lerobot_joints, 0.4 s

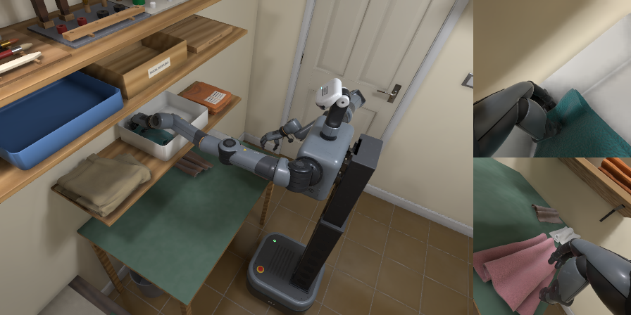R joints -33 85 -23 126 0 -19 64, 376 -322 111, 6 1 -100, 94 33 5, 50, tips 17 13 124, 27 80 125, 6 80 125, -16 80 121. L joints 84 21 -74 21 63 -28 32, 905 178 380, 40 -2 -92, -92 3 -40, 25, tips 17 -30 123, 26 -73 125, 6 -70 124, -14 -67 121. Torso joints 741. Base. Camera -9 998 1365, 29 -64 -71, -88 -47 7
{"right_j1.pos": -32.6, "right_j2.pos": 85.2, "right_j3.pos": -23.0, "right_j4.pos": 126.4, "right_j5.pos": 0.4, "right_j6.pos": -18.8, "right_j7.pos": 63.6, "right_grip.pos": 52, "right_thumb_x.pos": 16.9, "right_thumb_y.pos": 13.5, "right_thumb_z.pos": 123.8, "right_index_x.pos": 26.5, "right_index_y.pos": 79.9, "right_index_z.pos": 124.9, "right_middle_x.pos": 5.6, "right_middle_y.pos": 80.1, "right_middle_z.pos": 124.8, "right_ring_x.pos": -15.5, "right_ring_y.pos": 79.8, "right_ring_z.pos": 120.8, "left_j1.pos": 84.0, "left_j2.pos": 20.7, "left_j3.pos": -73.9, "left_j4.pos": 21.1, "left_j5.pos": 62.7, "left_j6.pos": -28.0, "left_j7.pos": 31.6, "left_grip.pos": 26, "left_thumb_x.pos": 17.5, "left_thumb_y.pos": -30.0, "left_thumb_z.pos": 123.0, "left_index_x.pos": 25.9, "left_index_y.pos": -72.6, "left_index_z.pos": 124.7, "left_middle_x.pos": 5.6, "left_middle_y.pos": -69.8, "left_middle_z.pos": 124.0, "left_ring_x.pos": -14.3, "left_ring_y.pos": -66.6, "left_ring_z.pos": 120.7, "t1.pos": 741.0, "forward.pos": 0.0, "left.pos": 0.0, "turn_left.pos": 0.0}

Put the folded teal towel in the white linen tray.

{"right_j1.pos": -31.3, "right_j2.pos": 83.9, "right_j3.pos": -24.6, "right_j4.pos": 125.3, "right_j5.pos": 0.2, "right_j6.pos": -18.7, "right_j7.pos": 62.9, "right_grip.pos": 52, "right_thumb_x.pos": 17.0, "right_thumb_y.pos": 13.2, "right_thumb_z.pos": 123.8, "right_index_x.pos": 26.1, "right_index_y.pos": 80.1, "right_index_z.pos": 124.9, "right_middle_x.pos": 5.6, "right_middle_y.pos": 80.1, "right_middle_z.pos": 124.8, "right_ring_x.pos": -15.1, "right_ring_y.pos": 80.0, "right_ring_z.pos": 120.8, "left_j1.pos": 80.8, "left_j2.pos": 21.9, "left_j3.pos": -53.7, "left_j4.pos": 26.9, "left_j5.pos": 44.9, "left_j6.pos": -34.6, "left_j7.pos": 29.9, "left_grip.pos": 28, "left_thumb_x.pos": 17.0, "left_thumb_y.pos": -25.2, "left_thumb_z.pos": 123.4, "left_index_x.pos": 25.8, "left_index_y.pos": -71.5, "left_index_z.pos": 124.7, "left_middle_x.pos": 5.6, "left_middle_y.pos": -69.4, "left_middle_z.pos": 123.7, "left_ring_x.pos": -14.3, "left_ring_y.pos": -68.5, "left_ring_z.pos": 120.7, "t1.pos": 747.9, "forward.pos": 0.0, "left.pos": 0.0, "turn_left.pos": 0.0}
